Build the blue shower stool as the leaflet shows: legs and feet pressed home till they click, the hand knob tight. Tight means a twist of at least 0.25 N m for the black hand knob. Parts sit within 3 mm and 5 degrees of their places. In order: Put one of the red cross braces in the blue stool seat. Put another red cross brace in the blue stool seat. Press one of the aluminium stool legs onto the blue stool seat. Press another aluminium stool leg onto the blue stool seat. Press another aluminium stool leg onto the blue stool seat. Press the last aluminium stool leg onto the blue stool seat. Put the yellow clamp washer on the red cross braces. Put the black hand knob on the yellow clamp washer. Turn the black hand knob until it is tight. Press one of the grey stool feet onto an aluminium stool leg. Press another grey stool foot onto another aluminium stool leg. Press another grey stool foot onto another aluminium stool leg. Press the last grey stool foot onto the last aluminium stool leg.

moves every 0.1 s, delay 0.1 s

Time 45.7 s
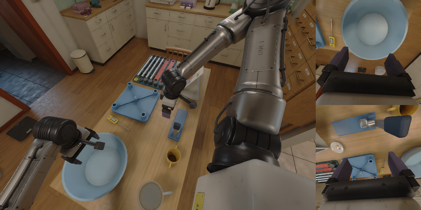C555 R517629330500600500462500408094e579534351 L430630281500600500461500408094e423593200

hold
R500497500 L500497500
R500490500e500490500 L500490500e500491500
R500482500e500482500 L500482500e500482500
R500478501e500478500 L500478500e500477500
R500480500e500480500 L500480500e500479500
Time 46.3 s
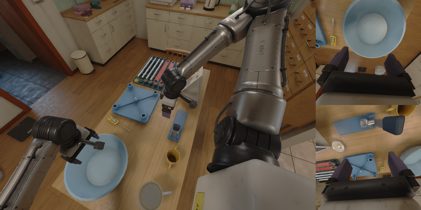C555 R517629330500600500462500408094e579535351 L430630281500600500461500408094e423594200

R500484500e499484501 L500484500e500482500
R500492500e499492502 L500492500
L500498500
hold
hold
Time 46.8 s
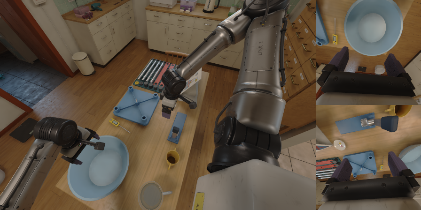C555 R517630330500600500462500408094e579535351 L430631281500600500461500408094e423593200

hold
hold
B500496501
B500490504
B500483507
B500476510
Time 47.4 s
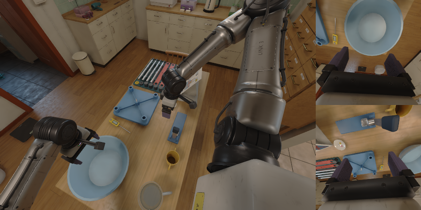C555 R517630330500600500462500408094e579534352 L430630281500600500461500408094e424592201

B500468513
B499462516
B498456519
B498450521
B498444523
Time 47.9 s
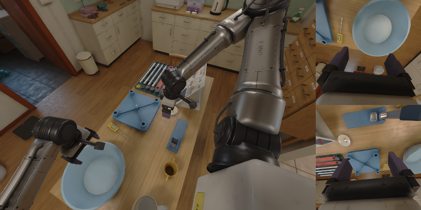C555 R517630330500600500462500408094e579534354 L430630281500600500461500408094e425592202

B496440524
B494437526
B493434528
B491431530
B489429530
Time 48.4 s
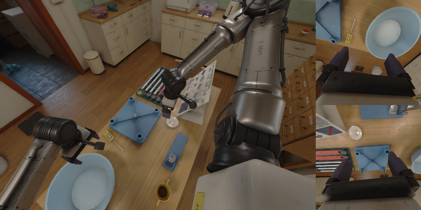C555 R517630330500600500462500408094e579534351 L430630281500600500461500408094e423592200

B488428530
B487428531
B485429531
B483430531
B482433530
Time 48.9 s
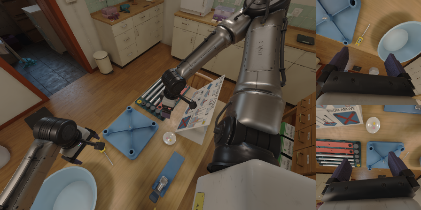C555 R517630330500600500462500408094e579535351 L430630281500600500461500408094e423593200

B481435530
B481438529
B481442527
B480447525
B481452523
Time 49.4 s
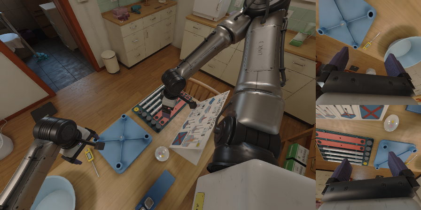C555 R517630330500600500462500408094e579535351 L430630281500600500461500408094e423593200

B483457521
B484462519
B486468516
B488473513
B490479510
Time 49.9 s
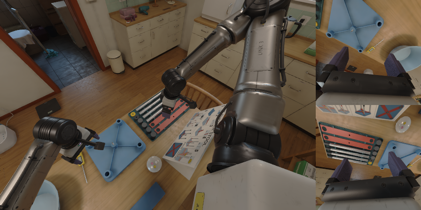C555 R517630330500600500462500408094e579534351 L430630281500600500461500408094e423592200

B492485508
B496491505
hold
hold
hold
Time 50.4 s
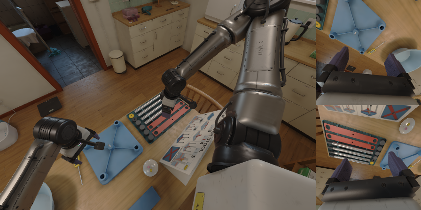C555 R517630330500600500462500408094e579534351 L430630281500600500461500408094e423592200

hold
hold
hold
hold
R500501502
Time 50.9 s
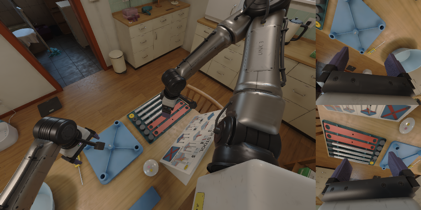C555 R517630330500600500462500408094e579534351 L430630281500600500461500408094e423592200

R501502505500499501500e506504500
R502503508500498501500e510507500
R502504509500498501500e512508501
R502505511500497502500e512510500
R503507512500496502500e513512500
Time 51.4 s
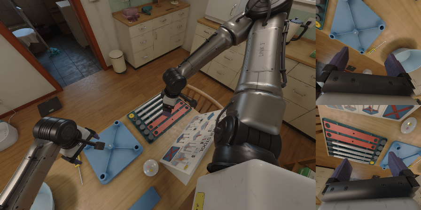C555 R518631333499600500463499407094e582537351 L430630281500600500461500408094e423592200

R504509513500496502500e514514500
R504510513500495502500e515517501
R503512514499494502500e515520501
R503515514499493502500e513521501
R503517513499492502500e512523502
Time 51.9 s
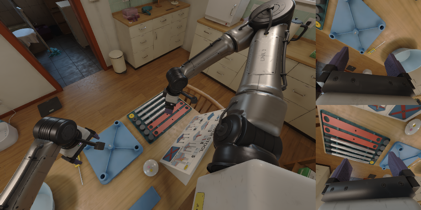C555 R519636340495600499472497404094e589545351 L430630281500600500461500408094e423593200

R502518511499490502500e510524502
R500520510499489502500e508526503
R499522509500488502500e506528503
R498522508500487502500e501525504
R496523507500486501500e498524505
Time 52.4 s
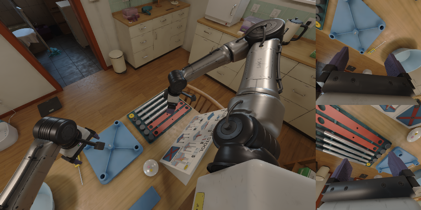C555 R520646346492600495490495401094e594558353 L430630281500600500461500408094e423592200

R495522506500485500500e496524505
R494522505500484500500e495525505
R493521505501484500500e492521506
R492519505502483500500e489516507
R492518505502483500500e487514506
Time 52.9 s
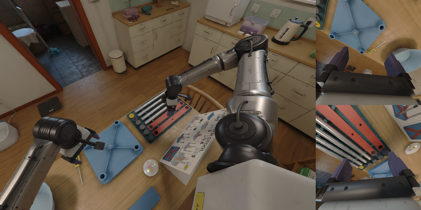C555 R517657349492599493518495402094e592570355 L430630281500600500461500408094e423592200

R492517505502484499500e487514505 Le501501500
R492515506502485499500e487511505
R491512508503485499500e486508505
R493511507503485498500
R495508506503487498500
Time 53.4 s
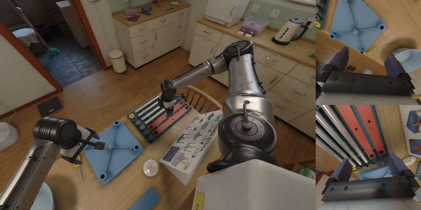C555 R513666352495600495546498411094e585577358 L430630281500600500461500408094e423593200

R495507507502489498500
R496505506502491499500
R496504506502492499500e493501503
R498503505502494499500e494499503
R498502504501496499500e495499502
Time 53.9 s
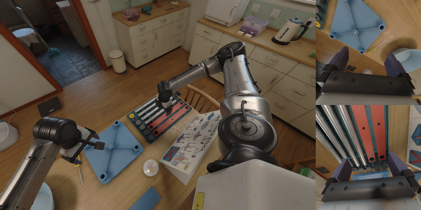C555 R511669355499600499562499422094e580579360 L430630281500600500461500408094e423593200

R499501502501498500500e498500501
Re500500501
hold
hold
hold
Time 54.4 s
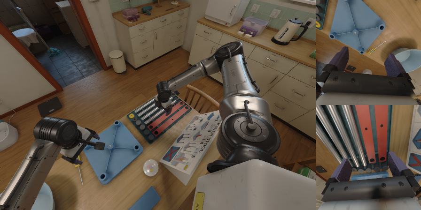C555 R510670356500600500565500424094e578579360 L430631281500600500461500408094e423593200

R500512500
R500524500500500500483
R500533499
R500535499500500500462
R500534500
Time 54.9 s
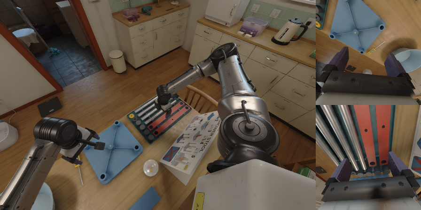C555 R510679356500600500565500424094e574581361 L430631281500600500461500408094e423593200

R500531500500500500460
R500525500500499500465
R500519500
R500511500
hold
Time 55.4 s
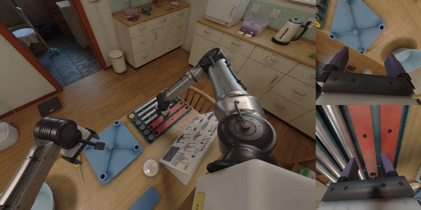C555 R510694356500600500566500425053e565587362 L430631281500600500461500408094e423593200

hold
hold
R500500500
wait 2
R501507500
R503513499
R503515499
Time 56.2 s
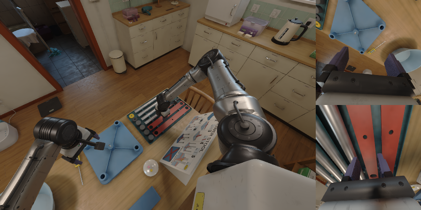C555 R510696356500600500566500425045e564589362 L430631281500600500461500408094e423593200

R501512500
R500510500
R500509500
hold
R500502500
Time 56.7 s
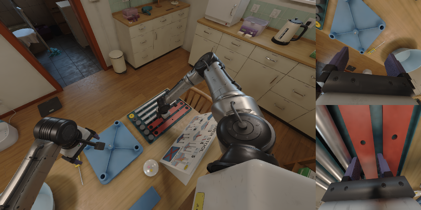C555 R511702356500600500566500425045e561592362 L430631281500600500461500408094e423593200

hold
R500500500500500500483
hold
hold
hold
hold
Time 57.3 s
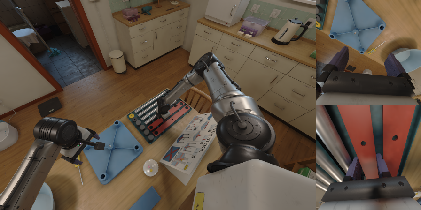C555 R511702356500600500566500425040e561592362 L430631281500600500461500408094e423593200

hold
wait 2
R500484500 L499500484
R500467500 L498500467
R500456500 L497500454
R498452499 L498500451
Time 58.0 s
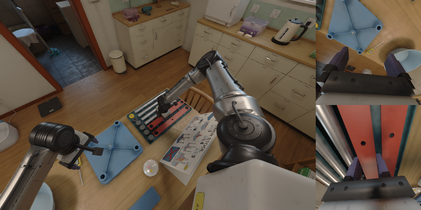C555 R511694356500600500566500425039e568586362 L429631273500600500461500408094e420595189

R494450496500499500500 L498501449
R488453490500497500500 L498501448
R477463481500493500500 L497500448e494500449
R466474472500490499500e477499505 L497500448e496497448
R459486466500489499500e461503507 L497500448
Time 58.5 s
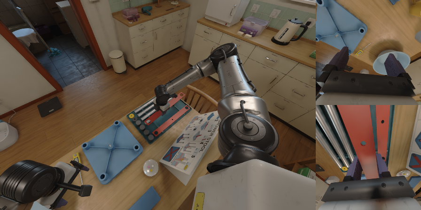C555 R504671350500600500571500429039e570581362 L428631246500600500462500408094e416596163

R457494465500488500500 L497500448
R458499464499487500500 L497500448
R457500464500487500500 L497501449
R456500463500488500500 L497500449
R457500463500488500500 L498500449
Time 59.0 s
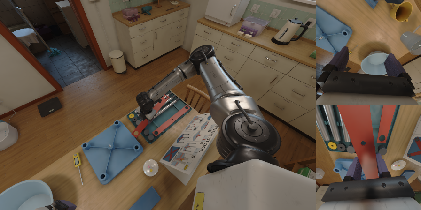C555 R484668334500600500583500445039e550585363 L426631222500600500461500408094e418595141

R457499464500488500500e447506491 L498500449
R457499464500487500500e447504488 L498500449
R457500464500487501500e447504484 L497500449
R457500464500488500500 L497500449
R457500464500488500500 L497500449
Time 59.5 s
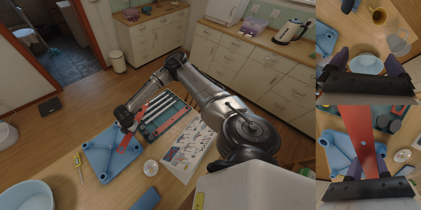C555 R461669315500600500594500465039e522588358 L425631195500600500461500408094e428591113

R457499465500488500500 L497500451
R459500465500488500500 L498500459
R462499468500489501500 L499500469
R469499474500491501500 L499500484
R476500480500493500500e475500480 L500500495
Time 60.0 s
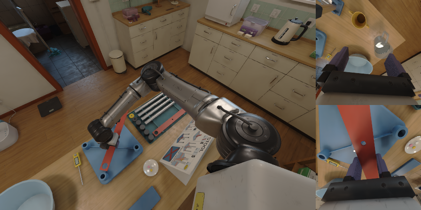C555 R439668296500600500599500486039e498592345 L424631172500600500461500408094e444584093

R481504485500494500500
R485507488500496501500 L500500500
R492511493500498501500
R497512497501499500500
R499508500
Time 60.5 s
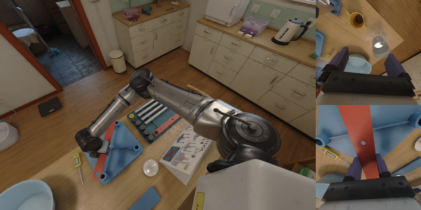C555 R430671288500600500600500496039e489594337 L424631170500600500461500408094e445584092

R500503500500500500500
hold
hold
hold
hold
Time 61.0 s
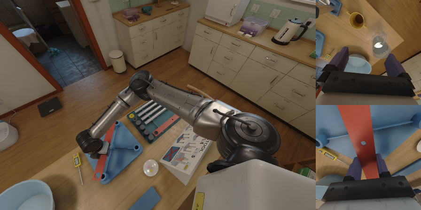C555 R430673288500600500600500496039e489595336 L424631171500600500461500408094e445584092

hold
R500511501
R499522501
R500524500499500500500
R500518500
R500514502
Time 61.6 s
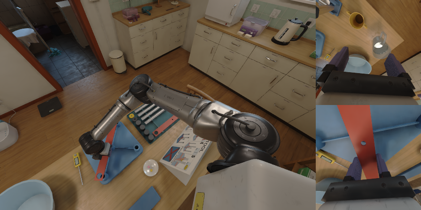C555 R430680288500600499600500496039e488599334 L424631171500600500461500408094e445584092

R500514501
R500514500
R500514499
R500508500
hold
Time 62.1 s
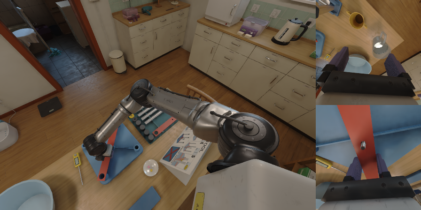C555 R430688289500600499600500496039e489604332 L424631171500600500461500408094e445584092

R500500500
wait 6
R500500500500500500511
hold
hold
hold
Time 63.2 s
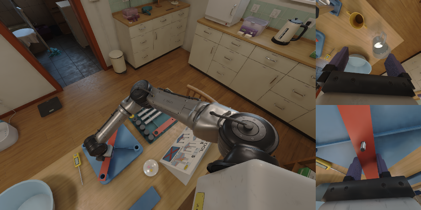C555 R430689289500600500600500496039e488604332 L424631171500600500461500408094e445584092

hold
hold
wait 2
R501484500e501489506
R504468502500501500500e504479513
R515465512500505500500e514476523
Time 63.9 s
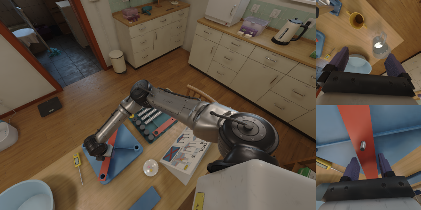C555 R430687289500600499600500496050e489603333 L424631170500600500461500408094e445584092

R530474521500509500500
R543487527500511500500
R547496529500512500500
R548502530500512499500
R548502530500512499500
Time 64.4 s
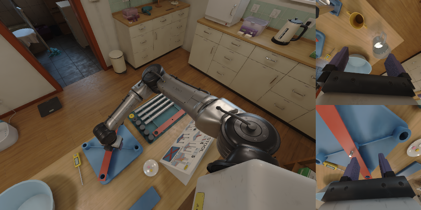C555 R446675299499600500598501481050e503595347 L424631171500600500461500408094e445584092

R547502531500512499500e547492524
R547502531500512499500
R547502530500512500500
R548502530500512500500
R548502530500513499500
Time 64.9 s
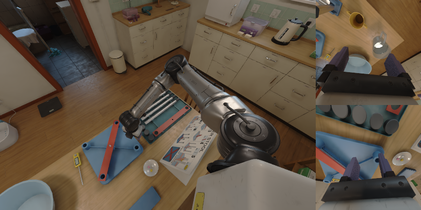C555 R473676316499600500591501458050e534591361 L424631171500600500461500408094e445584092

R547501530500513499500
R546501530500512500500
R548502530500512500500
R548502530500512500500
R547502530500512500500
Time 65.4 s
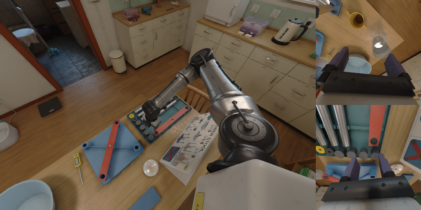C555 R499677332500600500579500438050e563586362 L424631171500600500461500408094e445584092

R544507529500512499500
R540514526500511499496
R529526518500507500500
R518534511500504500494
R507534505
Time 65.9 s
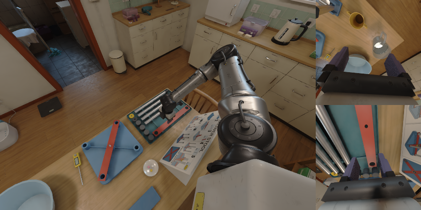C555 R517683344500600500567500426046e576582360 L424631171500600500461500408094e445584092

R501526502501501500500e483509503
R500515500
hold
R501501500
hold
